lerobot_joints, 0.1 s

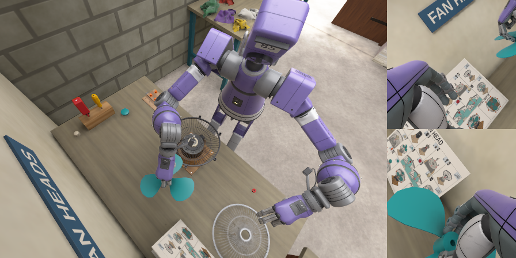R joints 70 19 -39 95 38 -90 20, 563 -56 266, -1 -1 -100, 92 39 -1, 26, tips 15 25 124, 24 64 126, 6 68 125, -11 43 56. L joints 44 65 -2 107 87 -69 -13, 490 320 360, 25 -16 -96, -80 52 -29, 46, tips 15 -16 124, 24 -77 126, 6 -77 126, -10 -40 66. Torso joints 502. Base. Camera 718 99 1040, -46 -22 -86, -55 83 8
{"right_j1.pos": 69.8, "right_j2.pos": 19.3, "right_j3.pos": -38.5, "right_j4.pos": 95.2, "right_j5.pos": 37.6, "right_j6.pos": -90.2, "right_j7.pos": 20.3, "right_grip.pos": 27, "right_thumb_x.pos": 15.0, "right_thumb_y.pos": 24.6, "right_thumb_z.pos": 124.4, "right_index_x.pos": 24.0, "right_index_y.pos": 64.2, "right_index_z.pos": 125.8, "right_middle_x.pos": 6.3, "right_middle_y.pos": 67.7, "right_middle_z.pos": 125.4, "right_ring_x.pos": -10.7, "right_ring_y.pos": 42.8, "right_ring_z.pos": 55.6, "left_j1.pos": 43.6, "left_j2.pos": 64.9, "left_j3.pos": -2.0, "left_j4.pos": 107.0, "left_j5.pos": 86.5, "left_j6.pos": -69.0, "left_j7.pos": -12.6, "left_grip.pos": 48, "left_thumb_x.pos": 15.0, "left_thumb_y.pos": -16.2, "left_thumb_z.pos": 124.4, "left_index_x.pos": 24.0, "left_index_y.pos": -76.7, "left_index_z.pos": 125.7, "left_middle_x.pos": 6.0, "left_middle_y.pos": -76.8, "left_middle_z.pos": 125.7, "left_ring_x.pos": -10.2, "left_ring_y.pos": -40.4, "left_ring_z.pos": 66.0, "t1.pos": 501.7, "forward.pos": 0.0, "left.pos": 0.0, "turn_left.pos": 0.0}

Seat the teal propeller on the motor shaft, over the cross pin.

{"right_j1.pos": 69.5, "right_j2.pos": 20.9, "right_j3.pos": -37.6, "right_j4.pos": 96.9, "right_j5.pos": 44.6, "right_j6.pos": -89.6, "right_j7.pos": 12.0, "right_grip.pos": 12, "right_thumb_x.pos": 16.1, "right_thumb_y.pos": 39.5, "right_thumb_z.pos": 121.0, "right_index_x.pos": 22.7, "right_index_y.pos": 56.2, "right_index_z.pos": 123.6, "right_middle_x.pos": 5.9, "right_middle_y.pos": 60.2, "right_middle_z.pos": 122.8, "right_ring_x.pos": -10.8, "right_ring_y.pos": 42.8, "right_ring_z.pos": 55.5, "left_j1.pos": 43.6, "left_j2.pos": 64.9, "left_j3.pos": -2.0, "left_j4.pos": 107.0, "left_j5.pos": 86.5, "left_j6.pos": -69.0, "left_j7.pos": -12.6, "left_grip.pos": 48, "left_thumb_x.pos": 14.6, "left_thumb_y.pos": -16.2, "left_thumb_z.pos": 124.4, "left_index_x.pos": 23.9, "left_index_y.pos": -77.1, "left_index_z.pos": 125.7, "left_middle_x.pos": 5.9, "left_middle_y.pos": -77.2, "left_middle_z.pos": 125.6, "left_ring_x.pos": -10.2, "left_ring_y.pos": -40.4, "left_ring_z.pos": 65.4, "t1.pos": 501.7, "forward.pos": -0.1, "left.pos": 0.0, "turn_left.pos": 0.0}
